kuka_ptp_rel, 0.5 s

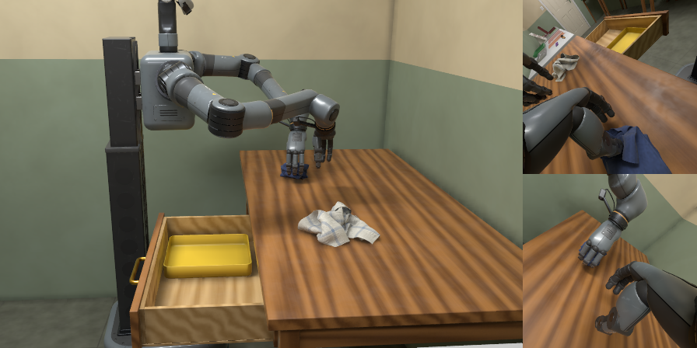R joints 34 71 -35 111 99 -61 -36, 536 -208 924, 0 2 -100, 30 95 2, 53, tips 17 12 123, 27 81 125, 6 82 124, -16 81 121. L joints 80 43 -90 103 101 -47 -35, 484 -25 849, 3 17 -99, 23 96 17, 43, tips 17 -17 124, 26 -76 125, 6 -77 125, -15 -76 121. Torso joints 646. Base. Camera 91 -1836 1376, 15 95 -29, 99 -15 1

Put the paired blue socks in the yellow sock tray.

R: PTP_REL {A1 0.00, A2 0.08, A3 0.04, A4 0.06, A5 0.06, A6 0.00, A7 0.00}
L: PTP_REL {A1 -2.54, A2 3.28, A3 5.63, A4 2.71, A5 4.53, A6 2.34, A7 -3.50}
L: GRIP(42.4)
